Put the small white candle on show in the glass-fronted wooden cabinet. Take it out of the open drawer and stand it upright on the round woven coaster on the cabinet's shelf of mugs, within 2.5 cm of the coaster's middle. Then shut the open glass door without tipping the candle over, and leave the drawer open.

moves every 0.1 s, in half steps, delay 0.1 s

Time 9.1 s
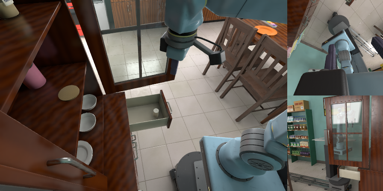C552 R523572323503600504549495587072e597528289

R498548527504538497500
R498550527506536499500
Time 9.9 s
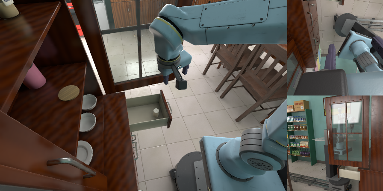C552 R522596335510599508590487542072e588529295

R498556527506536499500
R498558527506538499500
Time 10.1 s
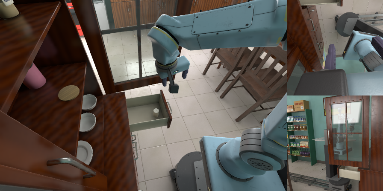C552 R522601337511599509594486532072e587530295

R496558527506536499500
R496558527506536499500
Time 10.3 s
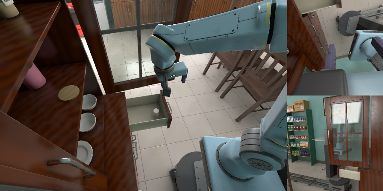C552 R522608340513599509597485518072e583531298

R496558529506536499500
R494560531508536499500
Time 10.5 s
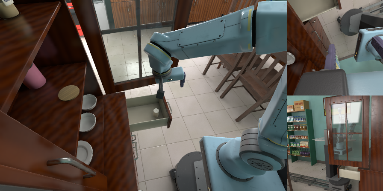C552 R521614343515598509599485503072e579532300

R494562529508536499500
R494566529508536499500
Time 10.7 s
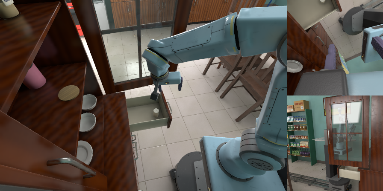C552 R520621347517598510598484489072e575534303

R494568531508538499500
R494566533508536499500
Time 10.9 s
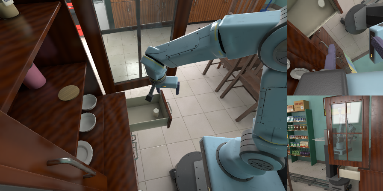C552 R520631351520598510594484471072e567537307

R492568533508536501500
R492570533508536501500
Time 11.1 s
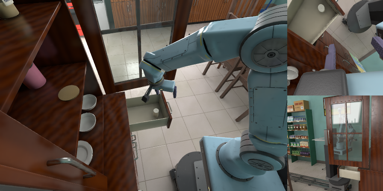C552 R519636354521597511591485461072e564539309

R492574533508536501500e450538533
R490572534510536501500e450542533
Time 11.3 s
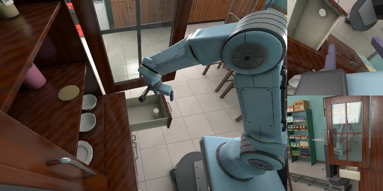C552 R518644358522597511585486448072e558543312

R491576536510536499500
R490578534510536499500
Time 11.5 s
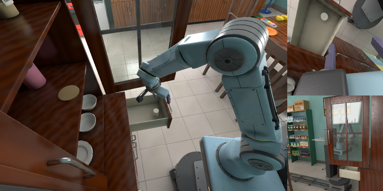C552 R517655363525596511574489433072e549550317

R491576536510536501500
R491580538512536500500
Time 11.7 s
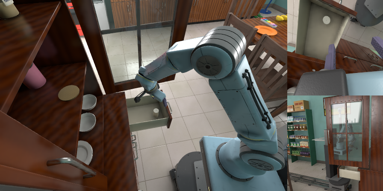C552 R516661365526596511566491426072e546553318

R491580536512534498500
R491588536510532497500
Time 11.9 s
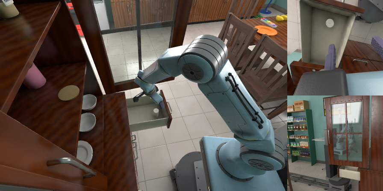C552 R515673371529595512552495415072e536564323

R493592537510530497500
R495592535509526495500e454584531
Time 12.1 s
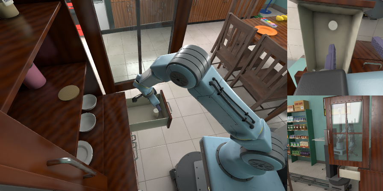C552 R514680374531594511545496411072e533569324

R496590531509520493500e457586528
R498588527507516491500e463588523
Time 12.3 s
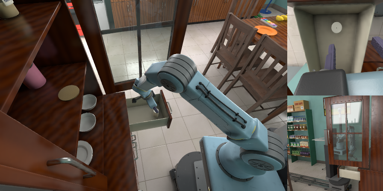C552 R513690377534593512536498407072e528578328

R499584524505512491500
R501568520505508491500
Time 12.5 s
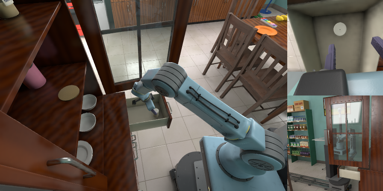C552 R513700380539592511530499405072e523588330

R502546512503504494500
R499524504
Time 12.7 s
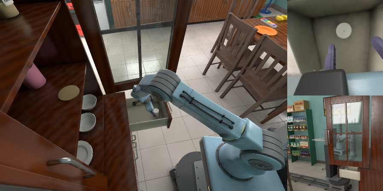C552 R513708382542590512527500404072e520599332

hold
hold
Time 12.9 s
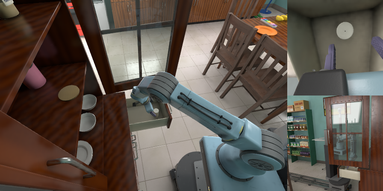C552 R513709383542590512527500404072e519600333

hold
R506514503503502494488
R513530504504504485500
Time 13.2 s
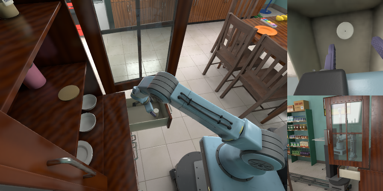C552 R513709383542590512527500404072e519600333

R513540506505504481500
R515542506505504481500
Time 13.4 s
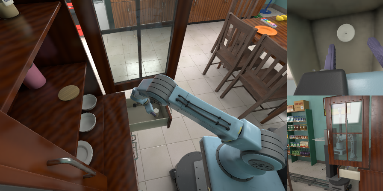C552 R515712383547587513526500403060e518605332

R521544505505504481500
R523542503503504481500
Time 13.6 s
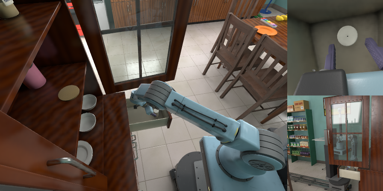C552 R516717384554583514524500403060e515612331

R524530499502502488500
R524520495501500496460
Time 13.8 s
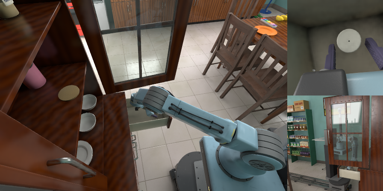C552 R519722384561578514523500403060e514621331

R513508494500500500460
R503504495500500500460
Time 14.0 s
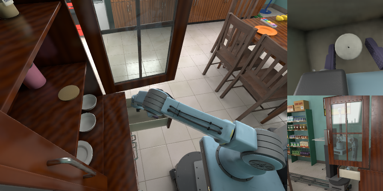C552 R521724384561578514523500403059e514621331

R500500498500500500460
R500500500500500500461
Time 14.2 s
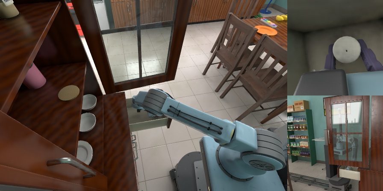C552 R522724383561578514523500403039e514621330

hold
hold
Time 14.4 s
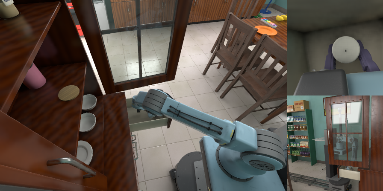C552 R522724383561578514523500403038e514621330

hold
hold
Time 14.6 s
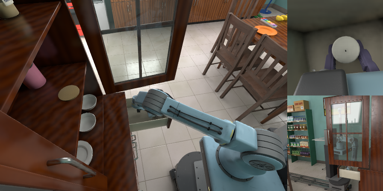C552 R522724383561578514523500403038e514621330

R500476500
R500450500500496500500
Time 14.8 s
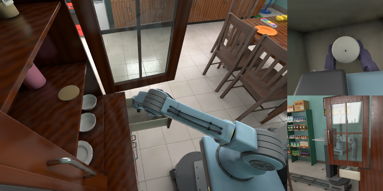C552 R522724383561578514523500403038e514621330

R496426501500490500500e504432487
R490410499500484500500
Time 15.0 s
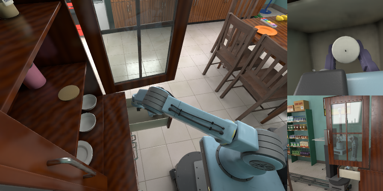C552 R521715383561578517526500404038e514612328

R486400500500474500500
R484396498500466500500
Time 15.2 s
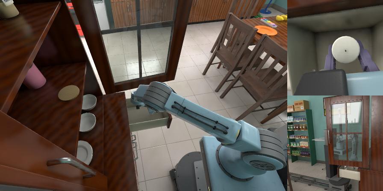C552 R520706383559578520532500405038e514607327

R481402495500464498500
R479412493500464498500
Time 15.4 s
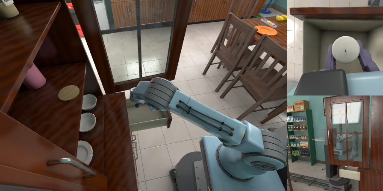C552 R518693383555578530548500412038e516592319

R478420489500462500500
R478428485500462500500
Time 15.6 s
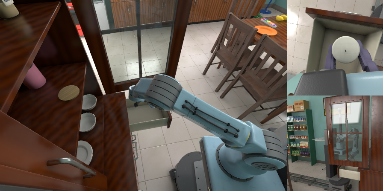C552 R516686382551578536557500418038e517588317

R477436483502462500500e523440461
R475438483502462500500e525442462
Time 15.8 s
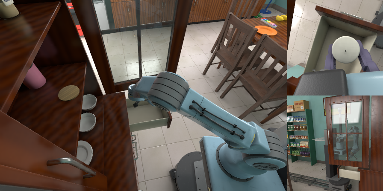C552 R514678380545578543569500427038e519581312

R477438483500464500500
R475440481500464500500
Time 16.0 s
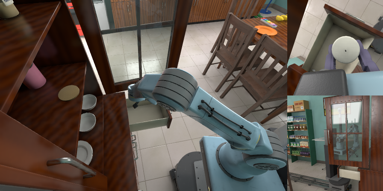C552 R511671379539578550579500438038e522574307

R475440481500462500500
R475438479500462500500
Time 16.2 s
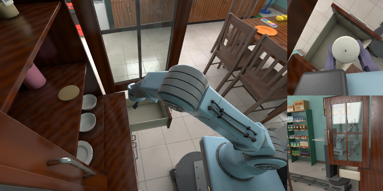C552 R508663376529578556588500453038e527565301

R475440481500462500500
R473440481500462500500
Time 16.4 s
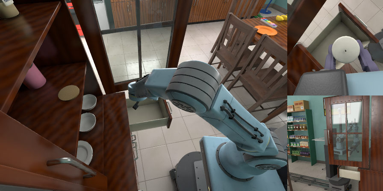C552 R506658374523578559593500463038e529562300

R473440481500464500500
R471440480500464500500
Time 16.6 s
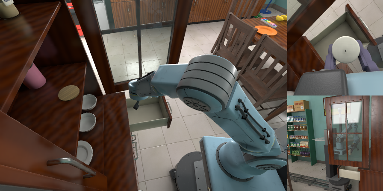C552 R502649372512578562598500480038e536555296

R471442480500462500500
R471442482500462500500
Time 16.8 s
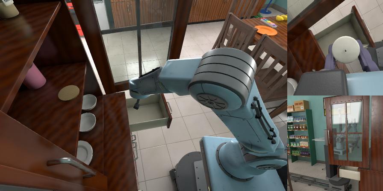C552 R500644370505578563600500491038e539552295

R469442480500462500500
R469444478500462500500
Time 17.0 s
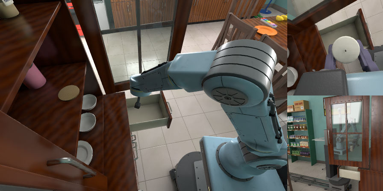C552 R495636367494578562600500510038e547546294

R469446480500462500500
R467444480500462502500
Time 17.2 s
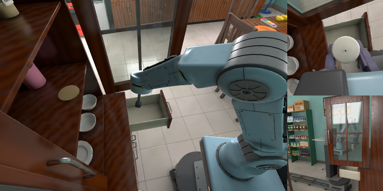C552 R493632365487578561598500520038e550544294

R467446480500462502500
R467448480500462500500
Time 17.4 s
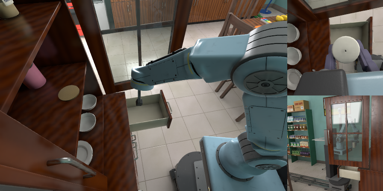C552 R489626363478578559594500534038e555541295

R467450480500462500500
R467452480500462500500
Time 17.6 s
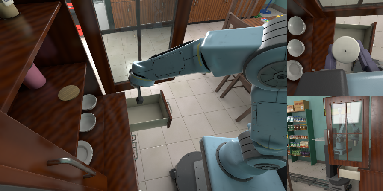C552 R486620361470578555588500548038e560539297

R465454481500462500500
R463456481500462502500
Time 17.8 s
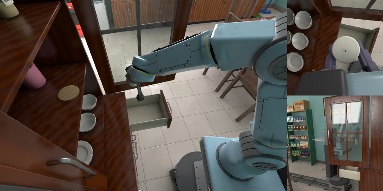C552 R482615359463578550580500560038e564537299

R463460481500462502500
R463462483500462500500
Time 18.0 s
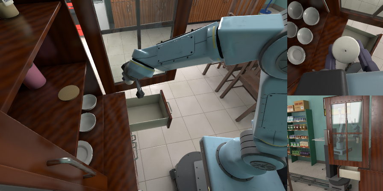C552 R478610357455578545571500571038e567536301

R463464483500462500500
R463468483500462500500
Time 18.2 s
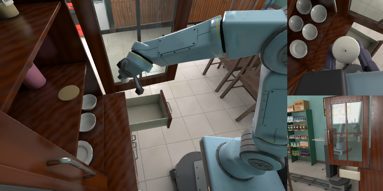C552 R474606355450578538560500580038e569536304

R463468483500462500500
R463470483500462500500
